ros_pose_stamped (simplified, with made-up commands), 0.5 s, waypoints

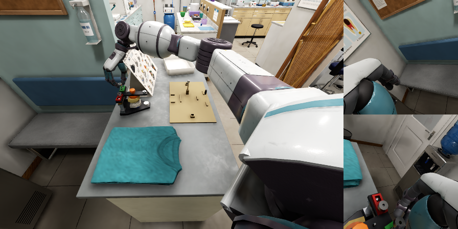R 830 -329 167, 0 -1 -100, 12 99 -1, 15, tips 22 40 153, 34 76 154, 9 74 155. L 722 176 466, 0 0 -100, -100 0 0, 119, tips 22 14 152, 30 -130 154, 6 -130 154. Base. Head -47 45. Camera 169 -58 570, 48 -51 -71, -73 -68 0
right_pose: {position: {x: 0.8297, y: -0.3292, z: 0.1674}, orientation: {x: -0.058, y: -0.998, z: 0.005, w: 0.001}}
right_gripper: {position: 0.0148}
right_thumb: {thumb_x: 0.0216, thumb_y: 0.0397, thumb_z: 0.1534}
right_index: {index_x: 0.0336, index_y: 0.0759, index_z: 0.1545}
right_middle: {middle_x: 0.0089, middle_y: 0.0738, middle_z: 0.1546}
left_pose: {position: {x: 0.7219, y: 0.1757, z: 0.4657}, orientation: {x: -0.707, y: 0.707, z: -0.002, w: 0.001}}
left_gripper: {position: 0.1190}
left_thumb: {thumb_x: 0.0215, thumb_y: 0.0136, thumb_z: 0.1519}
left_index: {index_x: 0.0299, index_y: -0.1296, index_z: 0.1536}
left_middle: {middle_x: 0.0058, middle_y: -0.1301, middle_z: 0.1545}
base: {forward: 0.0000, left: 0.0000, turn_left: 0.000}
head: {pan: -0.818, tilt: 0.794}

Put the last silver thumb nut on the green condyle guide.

right_pose: {position: {x: 0.8297, y: -0.3290, z: 0.1598}, orientation: {x: -0.059, y: -0.998, z: 0.004, w: -0.001}}
right_gripper: {position: 0.0006}
right_thumb: {thumb_x: 0.0215, thumb_y: 0.0522, thumb_z: 0.1498}
right_index: {index_x: 0.0326, index_y: 0.0702, index_z: 0.1528}
right_middle: {middle_x: 0.0087, middle_y: 0.0685, middle_z: 0.1525}
left_pose: {position: {x: 0.7210, y: 0.1748, z: 0.4665}, orientation: {x: -0.707, y: 0.707, z: -0.002, w: 0.002}}
